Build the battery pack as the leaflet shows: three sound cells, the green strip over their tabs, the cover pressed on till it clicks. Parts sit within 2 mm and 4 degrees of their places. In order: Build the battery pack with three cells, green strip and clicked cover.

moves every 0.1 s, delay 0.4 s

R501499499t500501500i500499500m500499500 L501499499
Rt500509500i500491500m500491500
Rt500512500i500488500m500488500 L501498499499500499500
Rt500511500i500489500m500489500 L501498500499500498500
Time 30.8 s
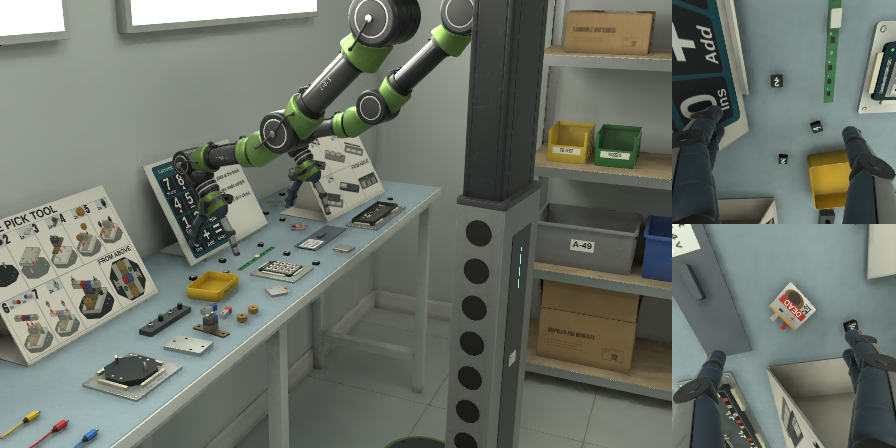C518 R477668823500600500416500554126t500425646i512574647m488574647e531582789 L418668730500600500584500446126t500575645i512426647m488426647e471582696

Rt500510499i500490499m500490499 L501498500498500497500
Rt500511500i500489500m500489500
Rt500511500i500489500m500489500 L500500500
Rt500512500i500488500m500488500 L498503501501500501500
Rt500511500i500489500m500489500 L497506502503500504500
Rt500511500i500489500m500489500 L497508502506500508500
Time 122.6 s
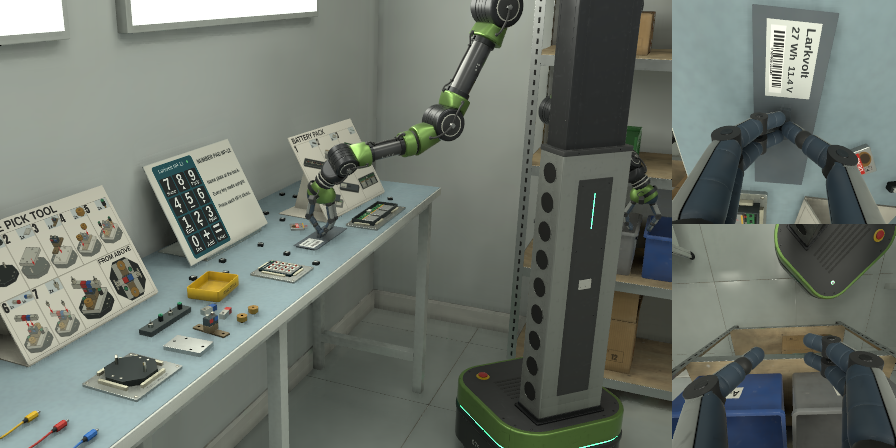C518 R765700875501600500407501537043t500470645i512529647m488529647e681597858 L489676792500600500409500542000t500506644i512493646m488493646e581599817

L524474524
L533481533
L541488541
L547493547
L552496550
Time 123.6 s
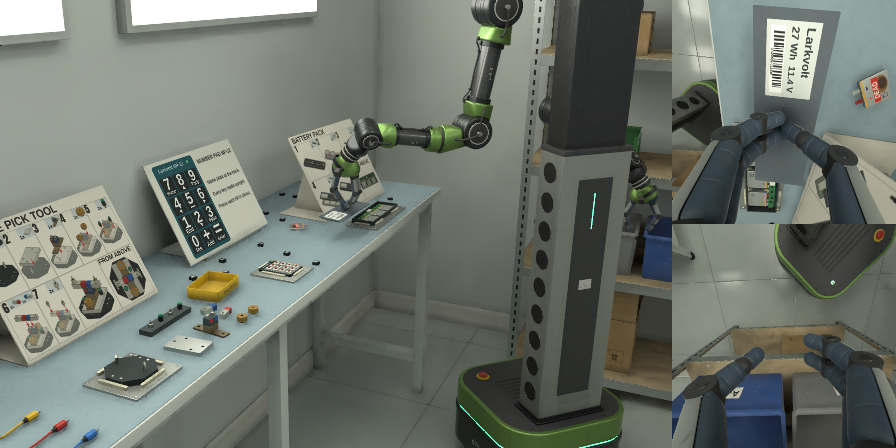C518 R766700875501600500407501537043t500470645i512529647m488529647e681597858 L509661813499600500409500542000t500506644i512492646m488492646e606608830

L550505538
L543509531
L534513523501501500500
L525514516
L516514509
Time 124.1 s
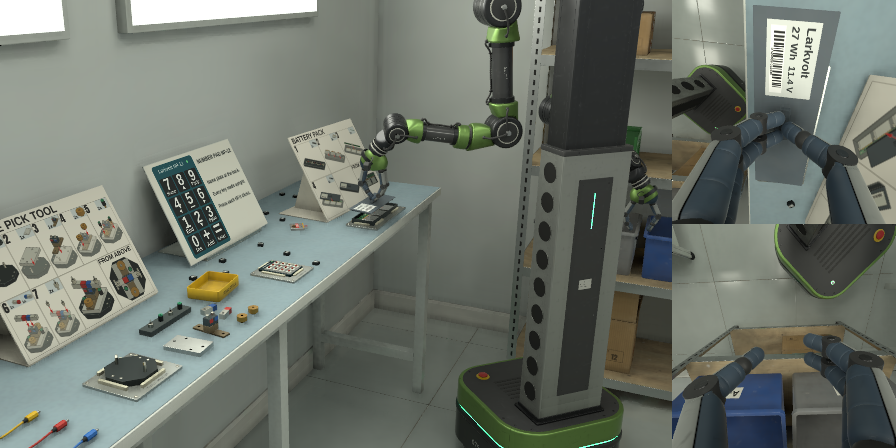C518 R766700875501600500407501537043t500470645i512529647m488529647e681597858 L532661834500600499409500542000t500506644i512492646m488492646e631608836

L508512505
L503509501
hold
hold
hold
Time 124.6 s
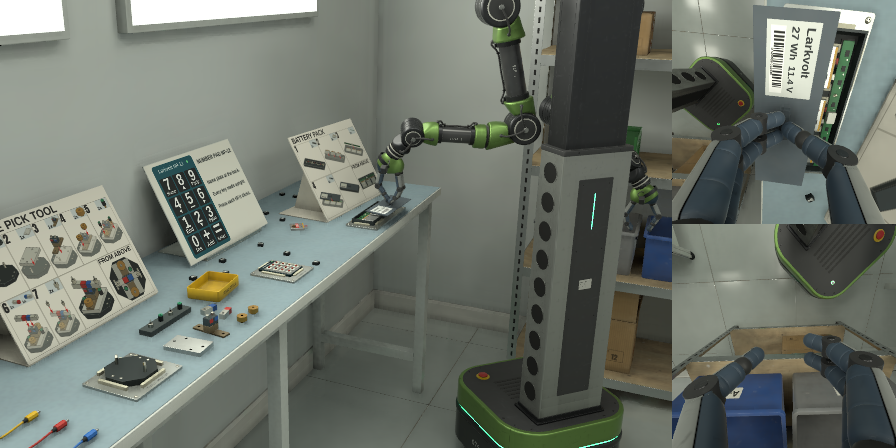C518 R766700875501600500407500537043t500470645i512529647m488529647e681597858 L543666842500600500410500543000t500506644i512492646m488492646e645605834

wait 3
L493499503500500496500
L485500507499500493500
L477501511499500492500
L474502513499500494500
L476504512500500496500
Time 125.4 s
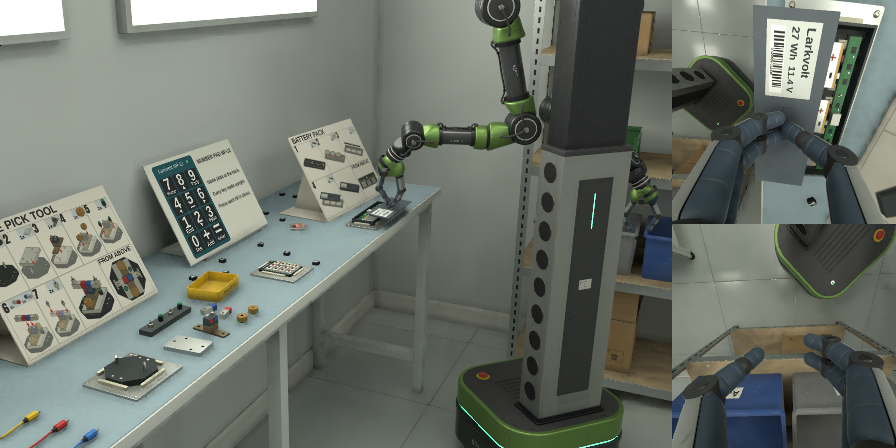C518 R766700875501600500407500537043t500470645i512529647m488529647e681597858 L544669842500600500410500543000t500506644i512492646m488492646e646605834

L481506510500500497500
L489506506
L495505503
L496502500
L495501499
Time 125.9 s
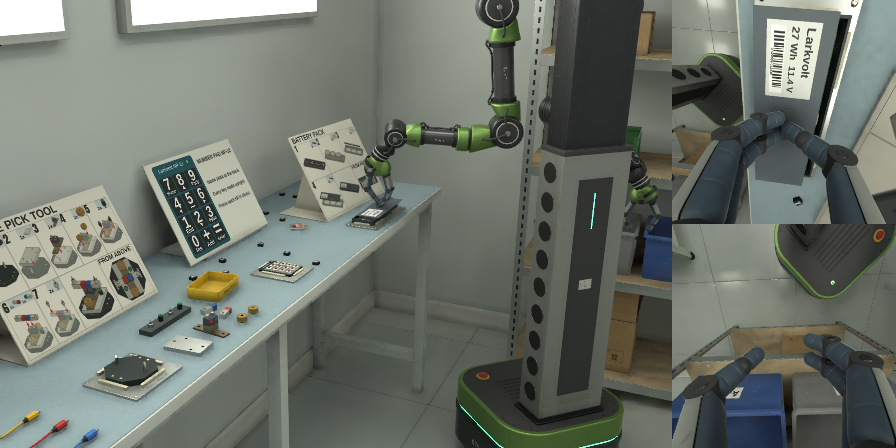C518 R765700875501600500407501537043t500470645i512529647m488529647e681597858 L535670847509600499410509543000t500506644i512492646m488492646e633608833

L496501499500500502500
L500502499501500504500
L502502500501500505500i500507497m500507497
L503502500501500504500t500494497
hold
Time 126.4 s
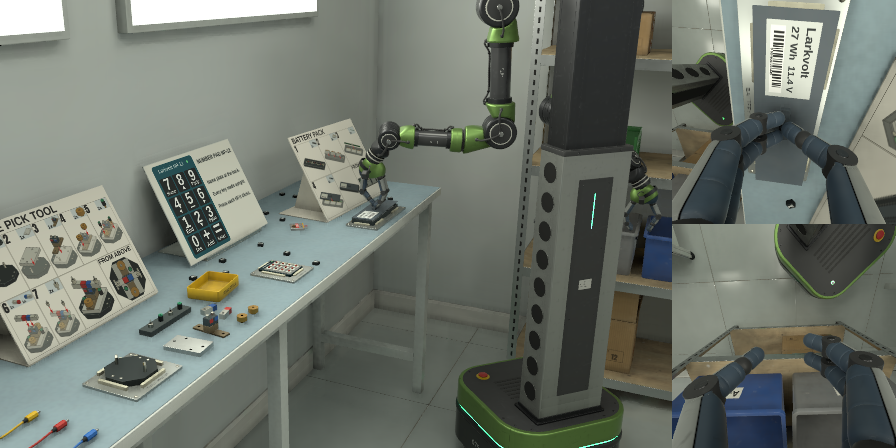C518 R766700875501600500407500537043t500470645i512529647m488529647e681597858 L532672848511599499410510543000t500506644i512492646m488492646e628608834

hold
L501501500500500501500
hold
hold
hold
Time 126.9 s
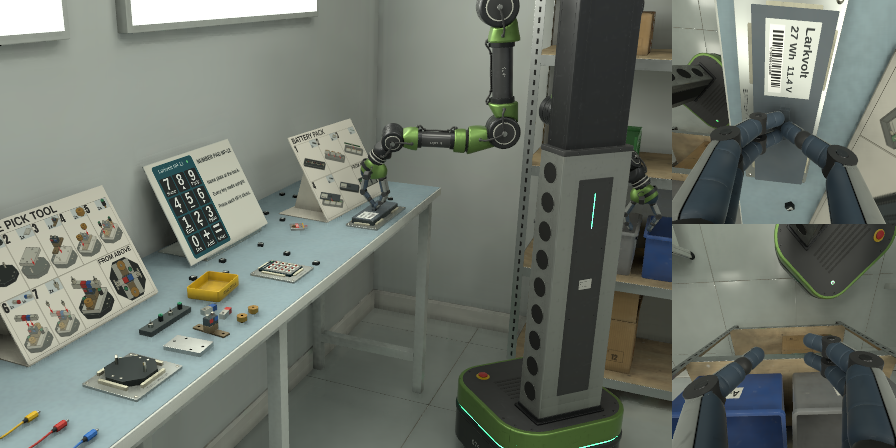C518 R766700875501600500407500537043t500470645i512529647m488529647e681597858 L532672848506600500410505542000t500506644i512492646m488492646e630608833

L501501500
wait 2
L501504500
L501507500
L501509500
L501512500
L501513500
L501513500
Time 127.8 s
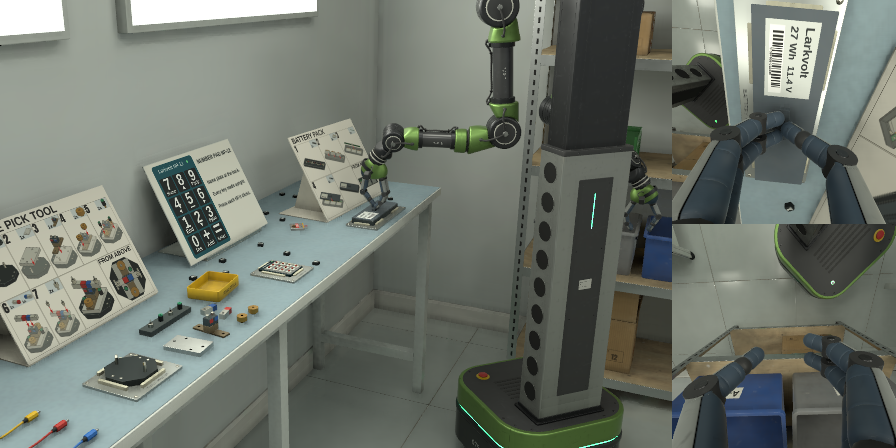C518 R766700875501600500407500537043t500470645i512529647m488529647e681597858 L532672848505600500410505542000t500506644i512492646m488492646e631608833

hold
hold
L501509501
L501506501
L501503501
L501500501
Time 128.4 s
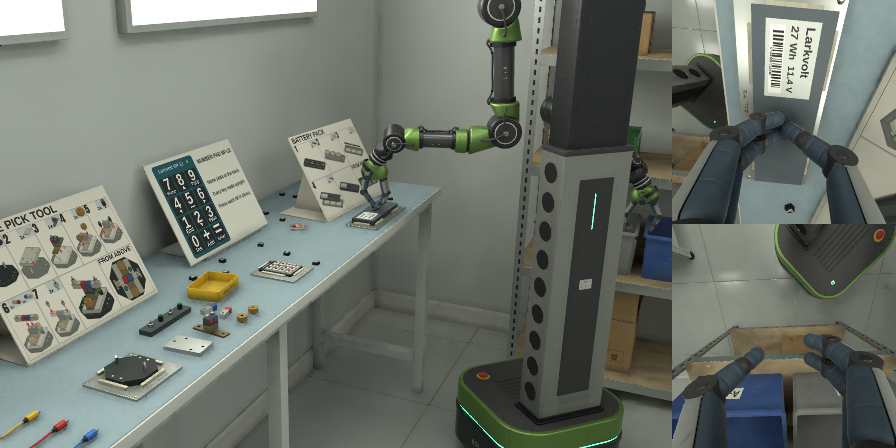C518 R766701875500600500407500537043t500470645i512529647m488529647e681597858 L532673847504600500409504542000t500506643i512492645m488492646e630608833

L501499501
hold
hold
hold
hold
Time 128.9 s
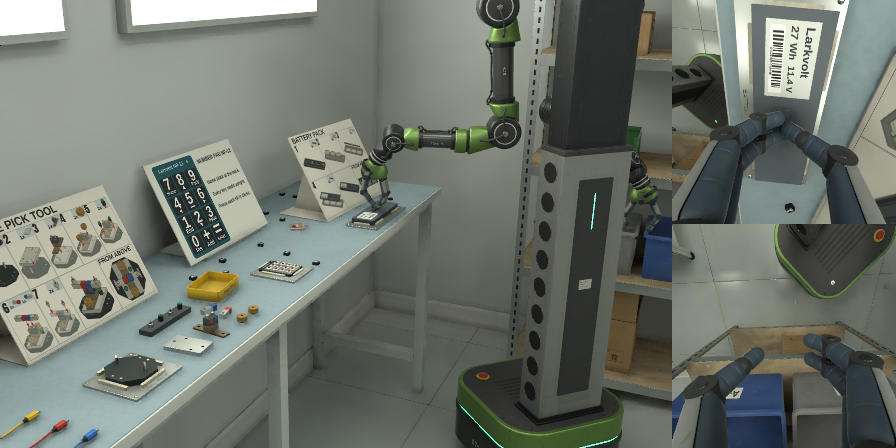C518 R766700875501600500407500537043t500470645i512529647m488529647e681597858 L532673847505600499410505542000t500506644i512492646m488492646e631608833

hold
hold
Lt500495498i500505498m500505498
Lt500501500i500500499m500500499
Lt500509501i500494500m500494500
Lt500512502i500492501m500491501
Li500492501m500492501
L501500499
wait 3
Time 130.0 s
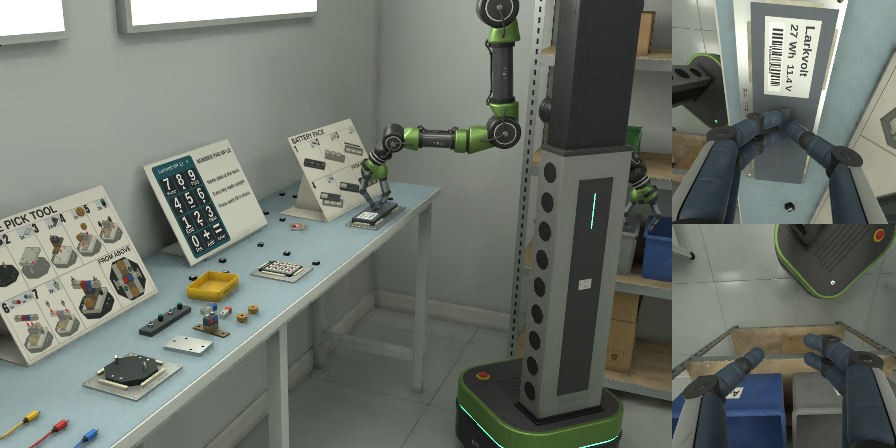C518 R766700875501600500407501537043t500470645i512529647m488529647e681597858 L532673848505600500410505542008t500513645i512488646m488488646e631608833

hold
L501497500t500509500i500492500m500492500
L501493500t500517500i500484500m500483500
L502487499t500516500i500484500m500484500
L504481498
L508472495
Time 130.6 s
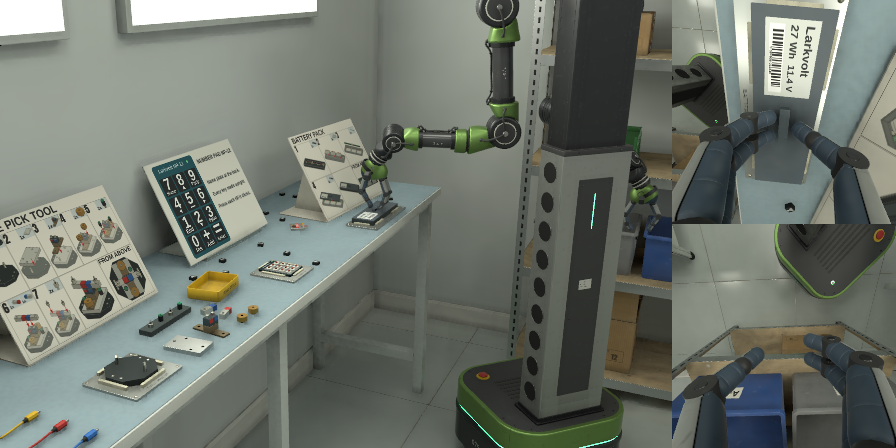C518 R766700875501600500407501537043t500470645i512529647m488529647e681597858 L532673848505600500410505542018t500518646i512483646m488483647e631608833

L513466493
L517461491m500499500
L521460491
L521464491
L519470492
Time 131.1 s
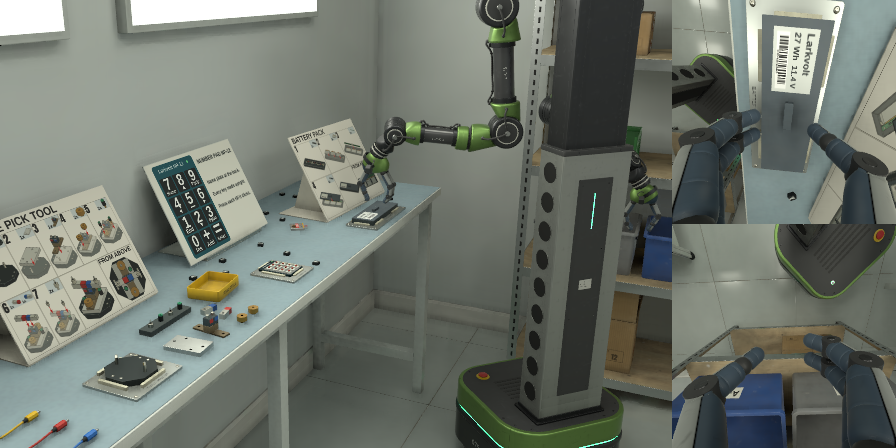C518 R766700875501600500407501537043t500470645i512529647m488529647e681597858 L534665847505600500410505543051t500535646i512466646m488466647e633608833

L515478493
L511485495
hold
L502496499
hold
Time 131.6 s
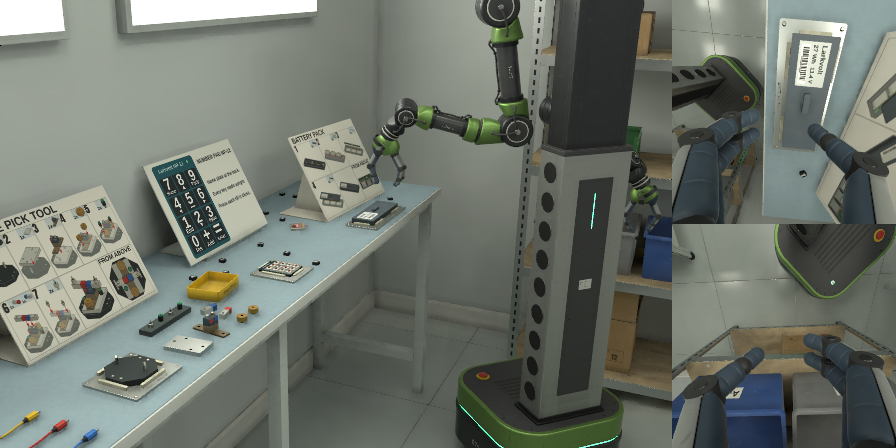C518 R766700875501600500407500537043t500470645i512529647m488529647e681597858 L542650843504600500410504542052t500535646i512466646m488466647e640607834

hold
hold
hold
hold
hold
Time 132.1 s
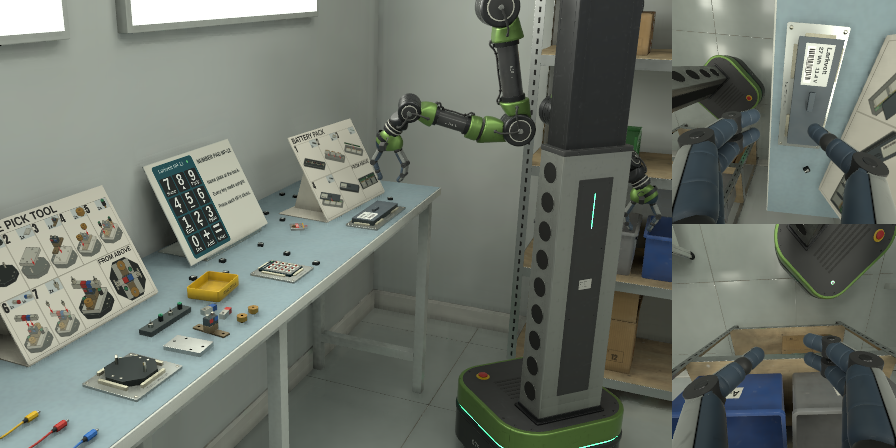C518 R766700875501600500407501537043t500470645i512529647m488529647e681597858 L543648842505600500410505542052t500535646i512466646m488466647e642606834

hold
hold
hold
hold
hold
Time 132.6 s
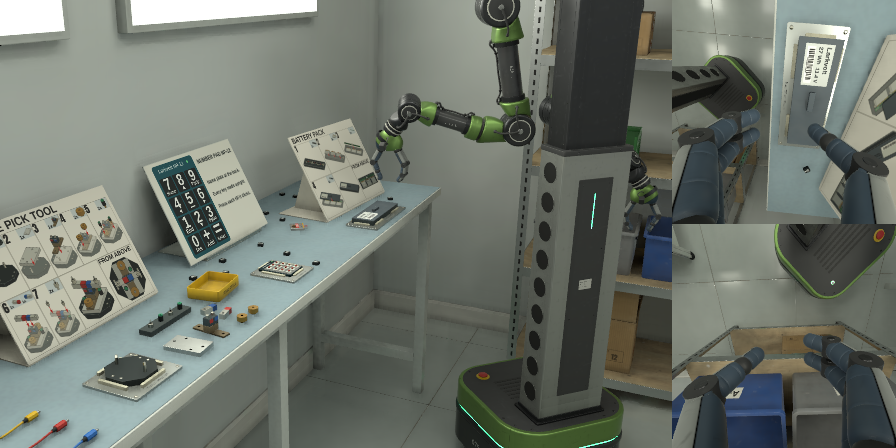C518 R766700875501600500407500537043t500470645i512529647m488529647e681597858 L543648842505600500410505542052t500535646i512466646m488466647e641606834

done
